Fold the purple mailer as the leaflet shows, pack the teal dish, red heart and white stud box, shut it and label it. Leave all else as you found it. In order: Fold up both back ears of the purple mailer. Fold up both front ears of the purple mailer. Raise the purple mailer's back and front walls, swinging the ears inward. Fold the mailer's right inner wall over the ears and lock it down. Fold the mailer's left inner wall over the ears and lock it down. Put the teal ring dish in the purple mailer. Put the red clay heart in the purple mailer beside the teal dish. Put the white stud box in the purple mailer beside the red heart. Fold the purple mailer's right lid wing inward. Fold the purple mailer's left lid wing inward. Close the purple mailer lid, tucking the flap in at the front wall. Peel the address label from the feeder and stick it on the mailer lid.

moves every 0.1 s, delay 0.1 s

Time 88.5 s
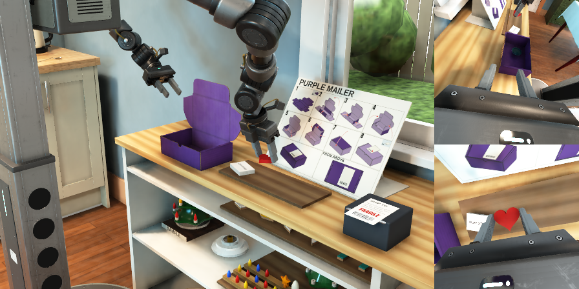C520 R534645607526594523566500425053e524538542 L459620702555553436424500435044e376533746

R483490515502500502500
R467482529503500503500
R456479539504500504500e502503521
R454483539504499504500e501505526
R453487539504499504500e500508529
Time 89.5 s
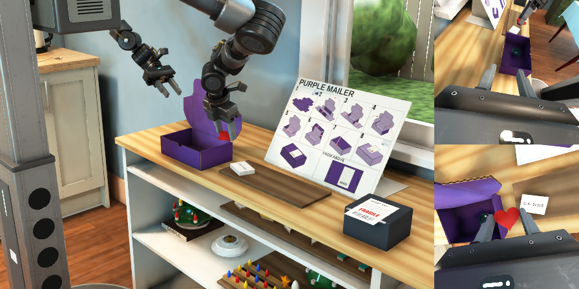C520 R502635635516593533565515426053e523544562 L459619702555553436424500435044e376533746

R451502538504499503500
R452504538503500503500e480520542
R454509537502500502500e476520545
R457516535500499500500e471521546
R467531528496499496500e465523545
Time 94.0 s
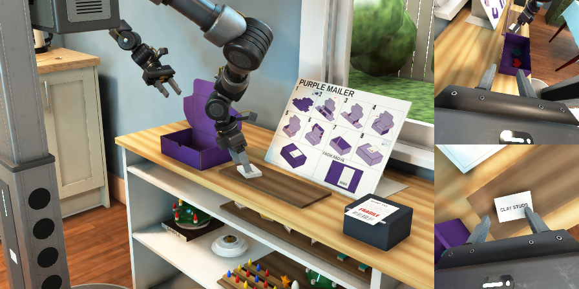C520 R517657619534594509536496407074e517554565 L458619702555553436424500435044e377533746

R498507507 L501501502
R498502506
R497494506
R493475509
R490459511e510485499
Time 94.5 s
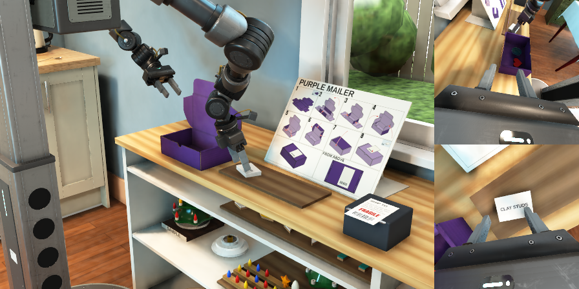C520 R516656621532594511537498407072e518554565 L459620702555553436424500435044e376533746

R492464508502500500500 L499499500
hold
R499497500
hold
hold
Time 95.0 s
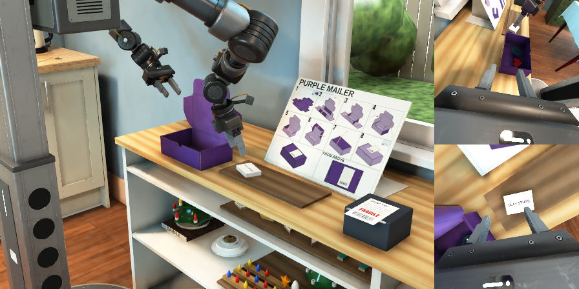C520 R514645624532594513536500407072e520549565 L458619703555553436424500435044e376533746

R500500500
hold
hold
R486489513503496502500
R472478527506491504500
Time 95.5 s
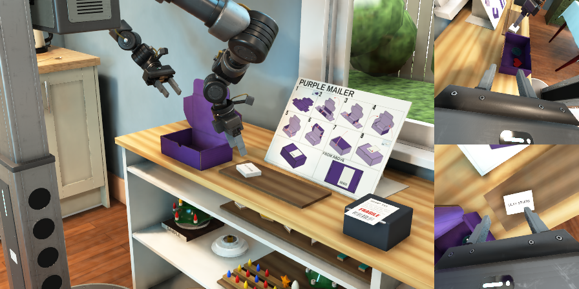C520 R514645624532594513537500407072e520549565 L459619703555553436424500435044e376533746

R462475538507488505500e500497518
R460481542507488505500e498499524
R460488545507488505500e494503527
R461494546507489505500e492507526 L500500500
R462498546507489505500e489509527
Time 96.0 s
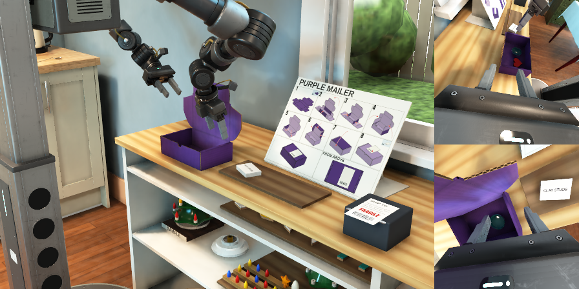C520 R496636644521593529553514416072e520549573 L458619703555553436424500435044e376533746

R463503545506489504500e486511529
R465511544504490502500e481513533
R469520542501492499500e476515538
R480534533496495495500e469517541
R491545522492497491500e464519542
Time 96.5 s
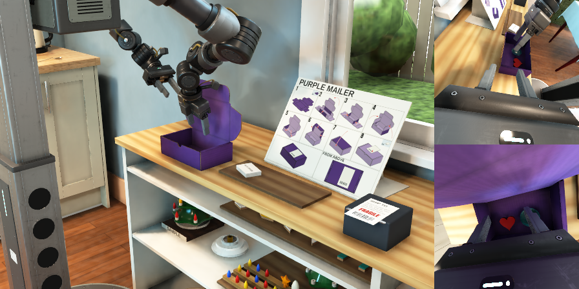C520 R481641665513592537565521427072e512555589 L459619702555553436424500435044e376533746

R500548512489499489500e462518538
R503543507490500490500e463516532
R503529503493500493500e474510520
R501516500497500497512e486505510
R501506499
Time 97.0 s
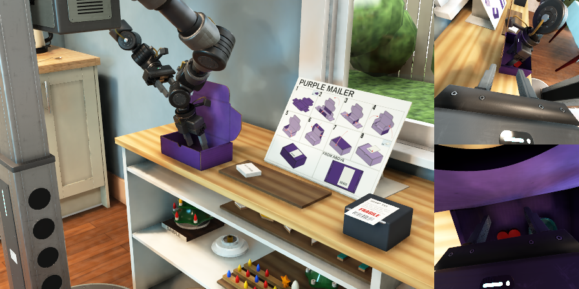C520 R481660671525594523568500426072e496562607 L459619703555553436424500435044e376533746

hold
hold
R500496500
R497477497505500504500
R496456493510500509496
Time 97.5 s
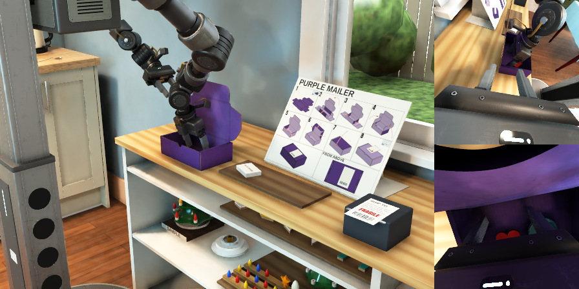C520 R481660670525594524568501426084e495563607 L459619702555553436424500435044e376533746

R500448485513497511500e548479455
R505453480514493510488e546476451
R511466477513487506500
R514478477511483502492
R516486477510481499500
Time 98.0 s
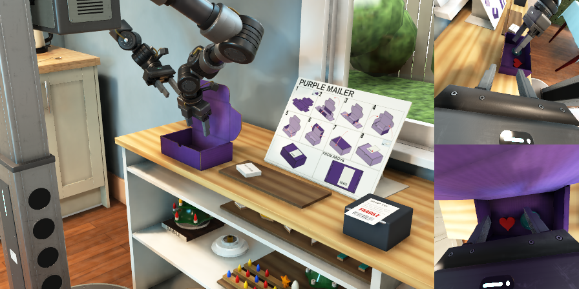C520 R482640662508589545574524437066e514554587 L459619702555553436424500435044e376533746

R517490478510481498492
R518492477510480497500
R518493476510480496491
R517494477509480496500
R517495477509481496492e508485468
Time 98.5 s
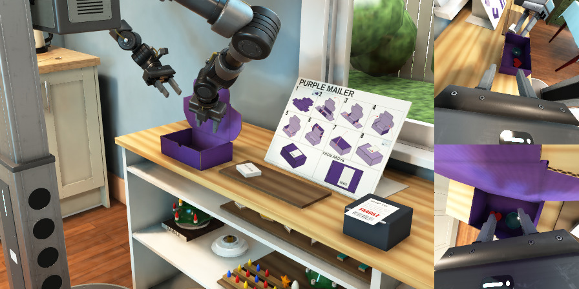C520 R490635651496581559591528469047e522547565 L459619702555553436424500435044e376533746

R517495478509481496500
R517495479509481496492
R518495480509480496500
R519495480509480497493
R519495481509481497500
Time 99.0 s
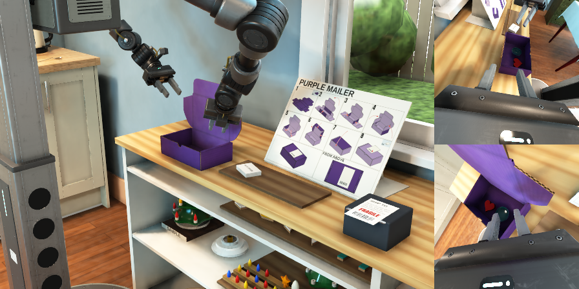C520 R498633640481572566597523504025e524540551 L459619702555553436424500435044e376533746

R519495482508481497492
R519495484508481496500
R521495487509481496484
R522496490509480497500
R524496493509480497500
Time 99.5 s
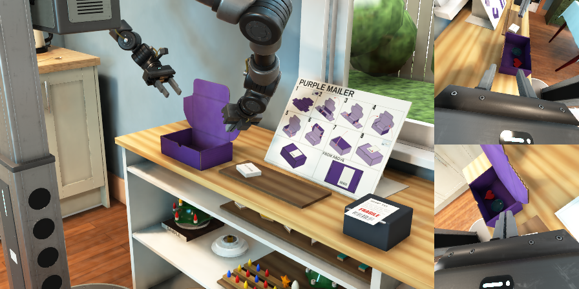C520 R508630632463564567592513537000e526535546 L459619702555553436424500435044e376533746

R526495501509481497500
R528495508510482498500
R529492525511484501500
R527491535511488503500
R517493530508493503500
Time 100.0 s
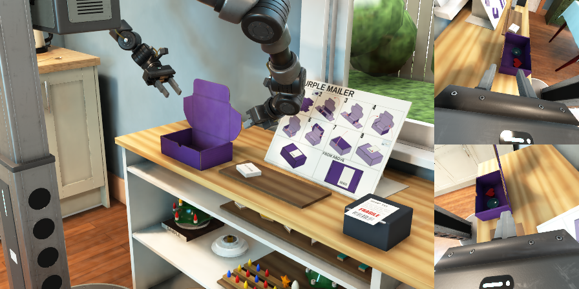C520 R521627636445554563576502564000e527536557 L459619702555554436424500435044e376533746

hold
hold
hold
hold
hold
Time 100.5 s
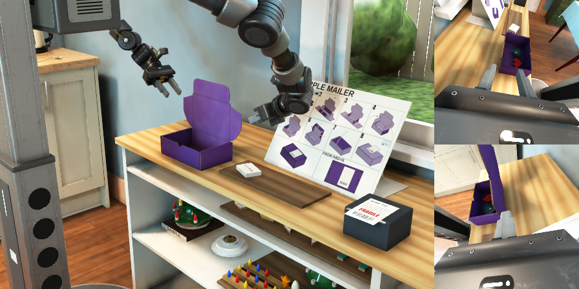C520 R524626641442550564574500568000e525540566 L459619702555553436424500435044e376533746

hold
hold
R500501496497507501512
R500502492494515502517
R500503489492519502500e503492466
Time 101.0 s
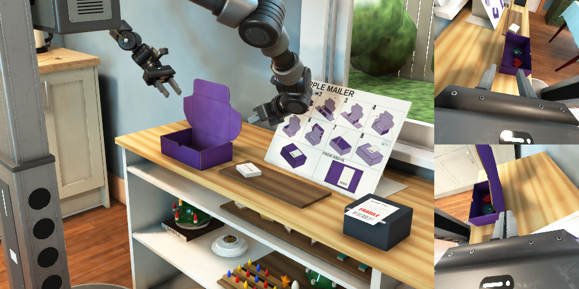C520 R524627641445551566577502563010e525540565 L459620703555553436424500435044e376533746

R500503489492520502509e502492468
R500504490492520501500
R499505490491520502508
R499505490491520502500
R499506490491520502508
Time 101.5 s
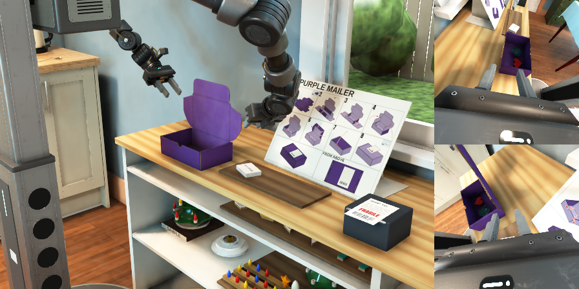C520 R524629636466560573593512533034e525537549 L459619703555553436424500435044e376533746

R499505490492519501500
R499506490492519501507
R499506490492520502500
R498507491491520502507e498499490
R499507490491519502500e499499493
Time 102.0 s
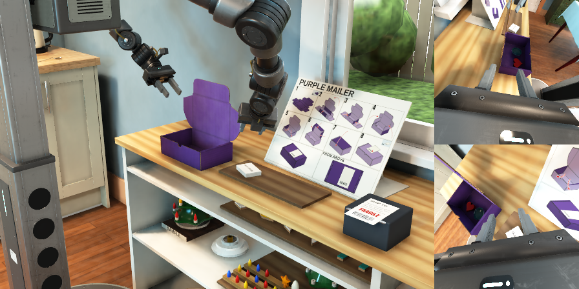C520 R523632631488569571598518499055e524537540 L459619702555553436424500435044e376533746

R498507491492519501507e499500495
R498508490492520501500
R497508491492520502507
R497508490491520502500
R497507491491519502506
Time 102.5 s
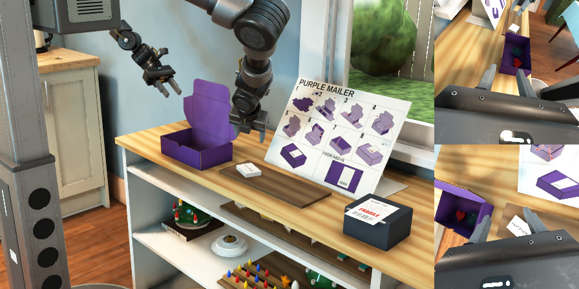C520 R522635627508578561592519464070e523537537 L459619702555553436424500435044e376533746

R497508491491519501500
R497509491492519501506
R496509491492520502500
R496509490491520502506
R496509492491520502500e500507518
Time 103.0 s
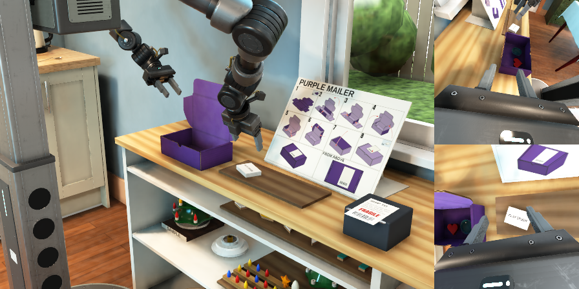C520 R521639622523587544574514434087e522541540 L459619702555553436424500435044e376533746

R495509491491519501506e500508521
R495509492492519501500e499509522
R495509492492519502505
R495510492491520502500
R494509492491519502500
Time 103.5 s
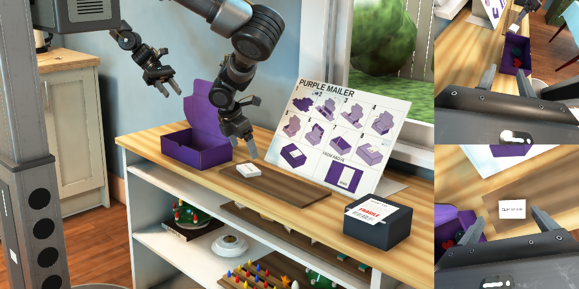C520 R518644618531592523549506413099e522545549 L459619702555553436424500435044e376533746

R496506494494513501500
hold
hold
hold
R505515500500501500500
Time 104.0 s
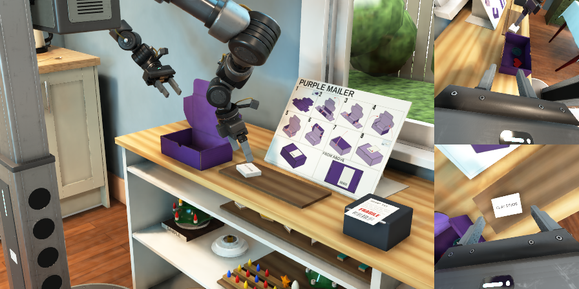C520 R517646616532594512535500406099e520549556 L459619702555553436424500435044e376533746

R509528501
R510532500500502500500e493511507
R508524500
R506516501
R504510501
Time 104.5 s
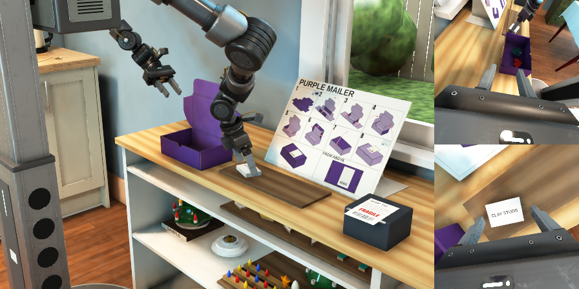C520 R521657616532594512533500406099e518553558 L459619703555553436424500435044e376533746

R502505500
hold
hold
R500500500500500500474
hold
hold
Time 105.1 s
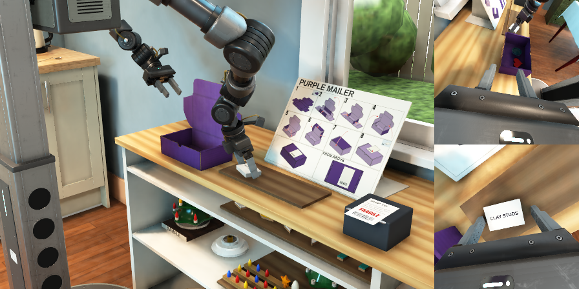C520 R522659617532594512533500406099e517554559 L459619702555553436424500435044e376533746

hold
hold
R500500500500500500497
R500499500
R500494500
R499485501
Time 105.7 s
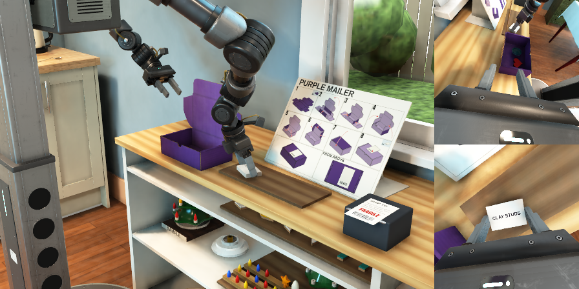C520 R522659617532594512533500406074e517554559 L459619702555553436424500435044e376533746

R495469505
R491457509e510485503
R493466508
hold
R499498501
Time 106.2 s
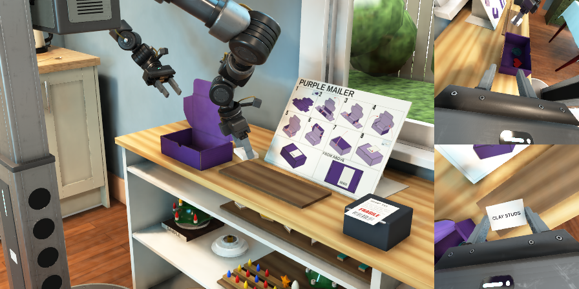C520 R519645619532594512533500406074e520549559 L459619702555553436424500435044e376533746

hold
hold
hold
hold
hold
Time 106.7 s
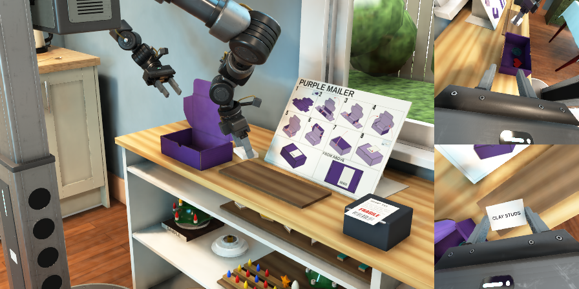C520 R519645619532594512533500406074e521549559 L459619702555553436424500435044e376533746

R484490516503496502500
R468481531505491503500
R457477543507489504500e499501523
R457481544507488504500e497502526
R457486547507488505500e495505528
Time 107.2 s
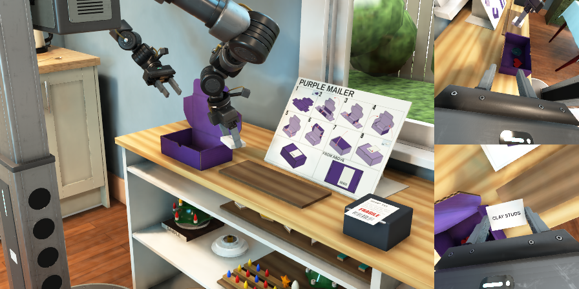C520 R508638631527594522543508410074e520549564 L459619702555553436424500435044e376533746

R457492547507488505500e491508529
R457496548507489505500e488510531
R458500548506489504500e486511532
R460508548505490503500e482514536
R463517546502490500500e477515540
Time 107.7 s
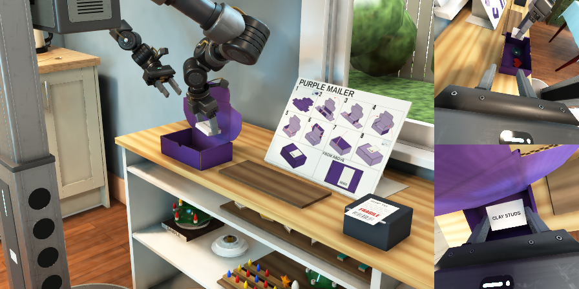C520 R488636655515592536559521422074e516553579 L459619702555553436424500435044e376533746

R475532536497493496500e470517544
R487545526492496492500e463518546
R499550515489499489500e460518542
R503546509489500489500e461516536
R503532503492501493500e472511523
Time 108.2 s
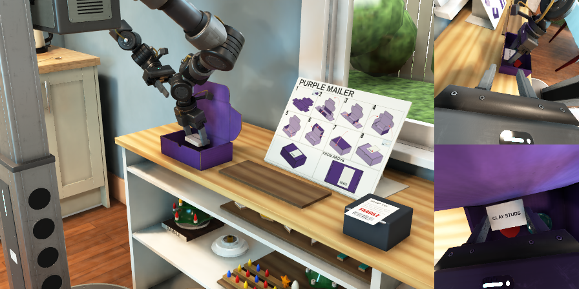C520 R480654670521594528566507425074e502561600 L459619703555553436424500435044e376533746

R502517500496501496510
R501506499
hold
hold
R500496499501500501500
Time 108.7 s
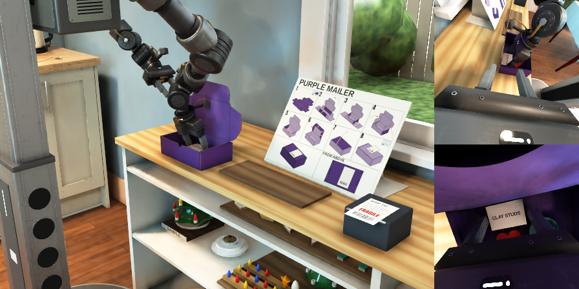C520 R481661670526594522566500425084e494564607 L459619702555553436424500435044e376533746

R498477496505500505500
R497456492510499509496e538485468
R500447486514496511500e547479455
R505453481514493510488e545477449
R510466477513488506500e539479447
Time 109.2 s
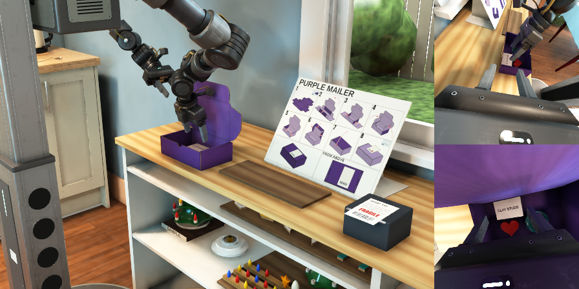C520 R480645667515592536567517428076e505560596 L459619703555553436424500435044e376533746

R514478477511483501492e531480449
R516487476510481498500e524483451
R517490477510480497492e519484454
R517492477510480497500
R517493477510480497492
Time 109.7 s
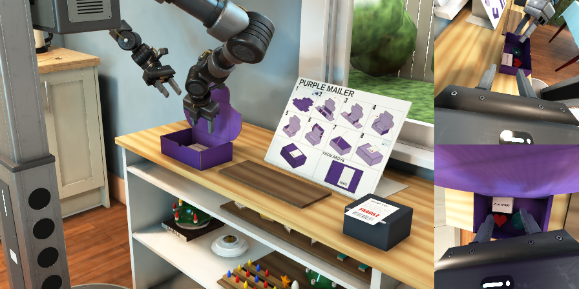C520 R486636656502584554584527454056e519551572 L459620703555553436424500435044e376533746

R517494476509481496500
R516495476509481496492
R516495478509480496500
R517495479509480496492
R518495479509481496500e505484479
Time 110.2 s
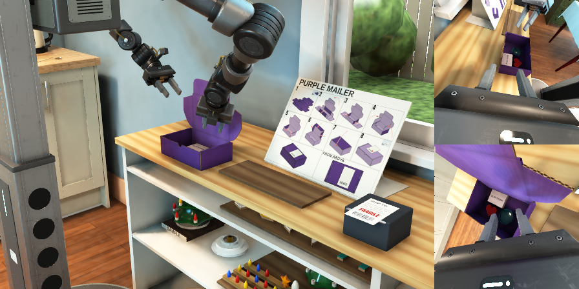C520 R494633644488576564596526488033e523544553 L459619702555553436424500435044e376533746

R518495479508481496492
R519495481509481496500
R519495482509480496493
R519496484509480497500
R520495486508481497483
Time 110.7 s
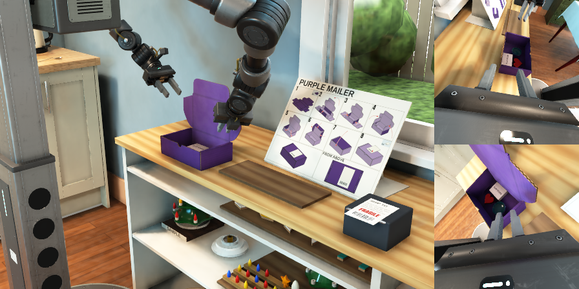C520 R503631634471567568596517523017e524538545 L459619702555553436424500435044e376533746

R522496489508481497500
R524495493509481497500
R527495501510480497500
R528494509510481498500
R529492524511484500500
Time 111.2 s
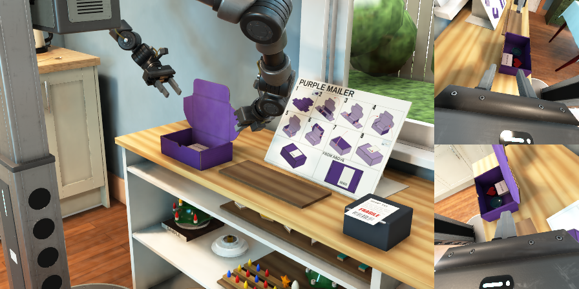C520 R515629631453559565584506554000e526535548 L459619702555553436424500435044e376533746

R527491534511488503500
R518493529508493503500
hold
R501500501
hold
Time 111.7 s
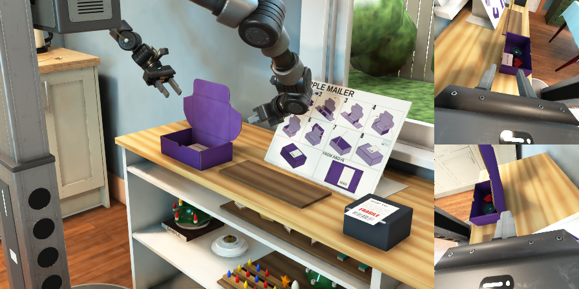C520 R524626641442550564575500567000e525540564 L459620703555553436424500435044e376533746

hold
hold
R500500501
hold
L502500497500500500495
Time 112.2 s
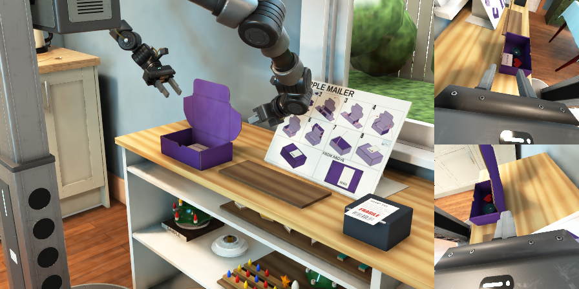C520 R524626641442550565575500566000e525540564 L459620703555553436424500435044e376533746

L516503485
L532506471500500500489
L543508462
L543508462500499500497
L539506465e535511480
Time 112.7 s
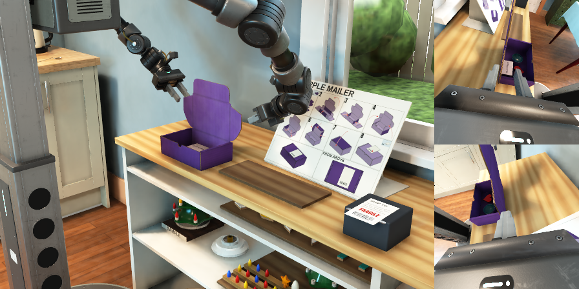C520 R524626641443550565575500566000e525540564 L470622691555553435424499435030e385537742

R498500501 L532506471500499500470e531509481
R490501506 L520503483e519505488
R482503511 Le507503495
R479503505
R481502495500500500514 L499500500
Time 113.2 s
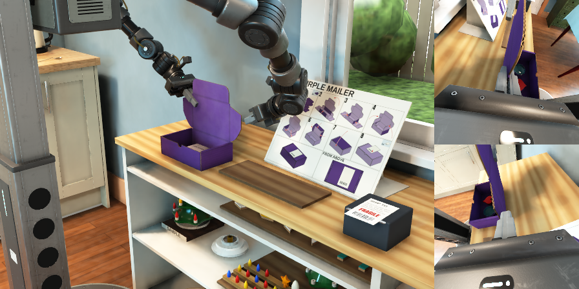C520 R520627643442550565575500566000e525540564 L481624681556553436425499434003e396541734

R485500492
R485500496500500500532
R486500503
R487500508500500500521e500499505
R489499513
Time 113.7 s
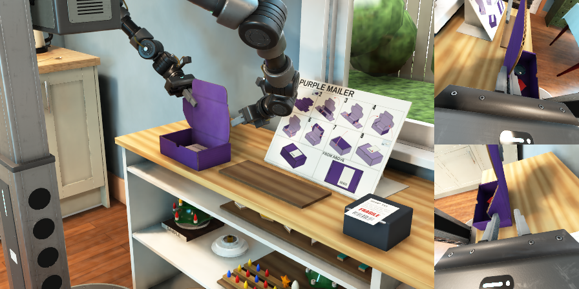C520 R513627642443550565575500566038e525540560 L481624681554553435424499435003e397541734

R491499514501500500507
R491500514
R490500512
R486500509500500501500
R484499506500500500495
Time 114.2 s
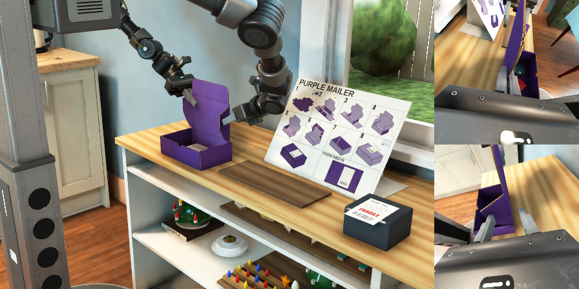C520 R508627648443550565575500566053e525541564 L481624682556553436425499434003e396541734

R483499508
R486500512500501500483
R488500515
R490500516500500500486
R493500515
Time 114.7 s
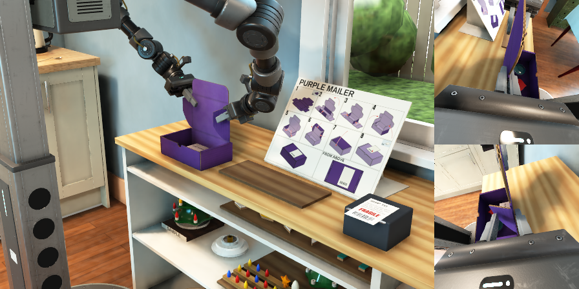C520 R501627653443550565575500566030e524542566 L481624682556553436425500434003e396541734

R495500513500500500490
R499500510
R500500508500500500497
hold
hold
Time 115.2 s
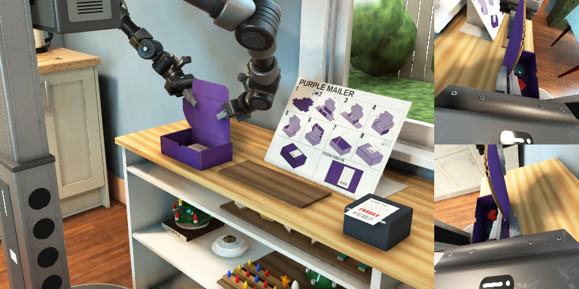C520 R500627658443550565575500566011e524543570 L481624682556553436425500434003e396541734

hold
R500500501500500500489
hold
hold
hold
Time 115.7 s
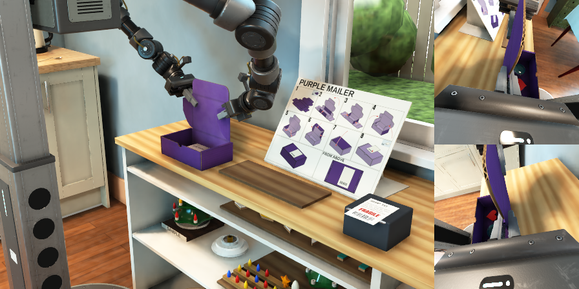C520 R500627658442550564574500567008e523543571 L481624682556553436425500434003e396541734

hold
hold
L499500499500500500518
hold
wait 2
L492497510
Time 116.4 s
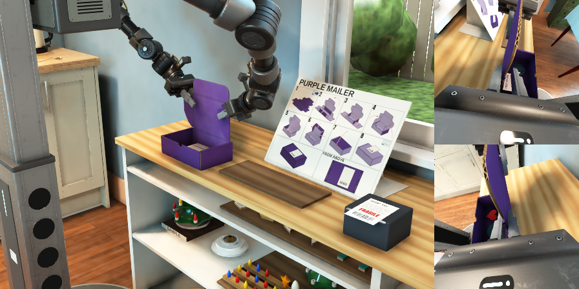C520 R500627659443550565575500566008e523543571 L481624681556553436425500434021e396541734

L478492526
L465487541
L460486547
L469495544500501500479
L487510537
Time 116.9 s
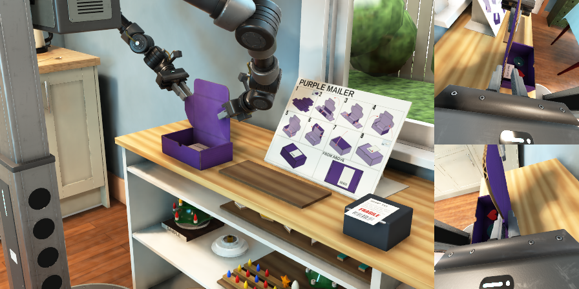C520 R501627659443550565575500566008e523543571 L470620695556553436425500434021e385536742

L503520519
L511523497
L507517482
L496509479
L490503482500499500514
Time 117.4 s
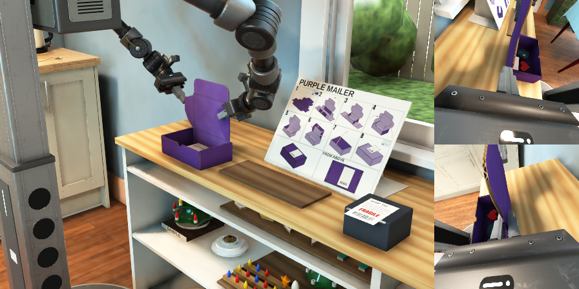C520 R501627659443550565575500566008e523543571 L469627701555553436424500435000e385541740

L493502482e498499502
L500501484500500501532e504499500
L507501484e508500497
L510501486500500500526e509502495
L512501489e511503494
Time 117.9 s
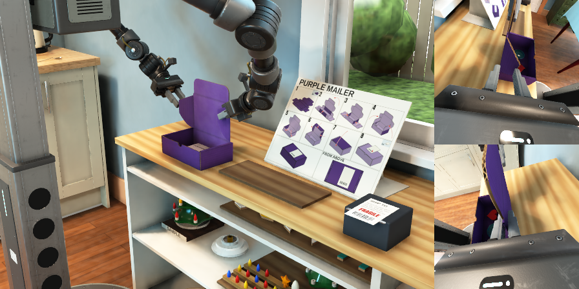C520 R501627658443550565575500566008e524543570 L467627694555553436424499434032e385541740

L512500491500500500506e510503494
L513499491
L510499488
L506499484
R499500500 L504499482500500500496
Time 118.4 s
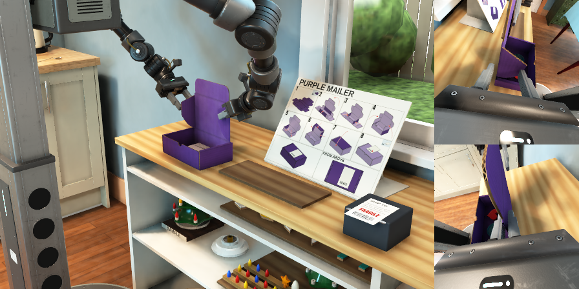C520 R501627658443550565575500566008e523543571 L472627689555553436424499435052e389542737

L508500483
L513500486500500500484
L515500488
L514500489500500500484
L513500493
